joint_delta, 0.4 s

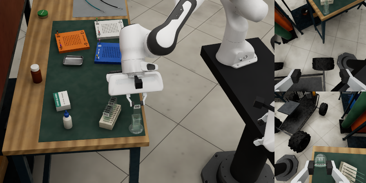R joints 22 39 11 81 46 42 96, 719 94 144, 8 70 -71, 99 -12 -1, 24. L joints -79 -84 45 164 82 100 78, 403 385 227, 52 -33 -79, -61 -79 -7, 80. Camera 996 963 1080, -22 -69 -69, -96 27 3

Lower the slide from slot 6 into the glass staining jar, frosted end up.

R499508503502504493491492
